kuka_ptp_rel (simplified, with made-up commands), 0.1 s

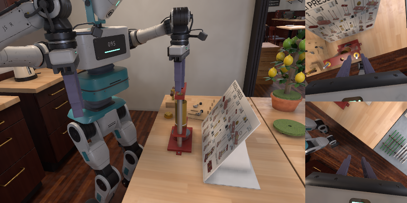R joints 119 72 -95 102 104 -109 -18, 400 -395 349, 0 0 -100, 77 -64 0, 42. L joints 104 4 -90 63 102 -97 73, 514 -7 306, -1 0 -100, 21 -98 0, 39. Torso joints 364. Base. Camera 850 -665 571, -54 74 -41, 82 56 -6

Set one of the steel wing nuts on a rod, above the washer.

R: PTP_REL {A1 0.07, A2 -0.04, A3 0.04, A4 0.02, A5 0.05, A6 -0.08, A7 0.08}
L: PTP_REL {A1 1.69, A2 2.26, A3 -0.45, A4 2.05, A5 1.63, A6 -0.44, A7 1.58}
